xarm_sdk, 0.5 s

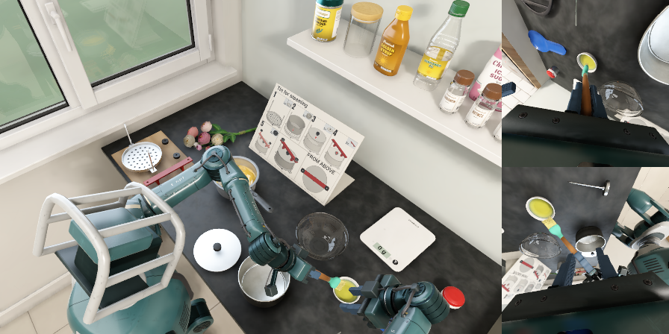R 511 -190 242, -30 50 -82, -87 -50 1, 39. L 487 -71 176, 64 -20 -74, -19 90 -40, 13. Base. Camera 155 -399 1091, 27 61 -75, 92 -39 1
right.set_servo_cartesian([511.3, -189.9, 241.8, 179.3, 35.4, -60.7])
right.set_gripper_position(304)
left.set_servo_cartesian([487.1, -70.6, 175.8, -151.6, 32.7, -151.9])
left.set_gripper_position(103)
base.move(0.0, 0.0, 0.0)

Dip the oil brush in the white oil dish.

right.set_servo_cartesian([511.3, -190.0, 241.7, 179.3, 35.3, -60.6])
left.set_servo_cartesian([485.1, -70.0, 182.1, -151.6, 32.7, -151.9])
left.set_gripper_position(0)
base.move(-0.1, 0.0, 0.0)
